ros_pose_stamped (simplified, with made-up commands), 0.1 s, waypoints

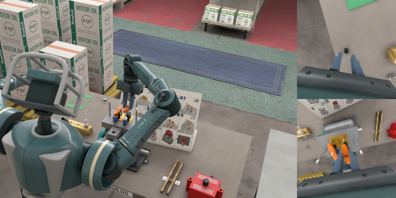R 442 -116 301, -20 0 -98, -1 -100 0, 19. L 550 434 57, 0 0 -100, -40 -92 0, 28. Base. Camera -722 -667 1165, 79 31 -54, 39 -92 5
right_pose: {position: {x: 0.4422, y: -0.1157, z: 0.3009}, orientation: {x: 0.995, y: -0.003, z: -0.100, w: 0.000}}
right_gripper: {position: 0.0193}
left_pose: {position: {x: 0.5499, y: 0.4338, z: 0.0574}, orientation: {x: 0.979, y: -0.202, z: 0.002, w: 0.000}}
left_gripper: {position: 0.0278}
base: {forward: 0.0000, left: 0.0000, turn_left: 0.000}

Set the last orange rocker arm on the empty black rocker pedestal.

right_pose: {position: {x: 0.4423, y: -0.1157, z: 0.2769}, orientation: {x: 0.995, y: -0.005, z: -0.099, w: 0.001}}
right_gripper: {position: 0.0000}
left_pose: {position: {x: 0.5493, y: 0.4345, z: 0.0256}, orientation: {x: 0.979, y: -0.203, z: 0.004, w: -0.001}}
base: {forward: 0.0001, left: -0.0001, turn_left: 0.000}
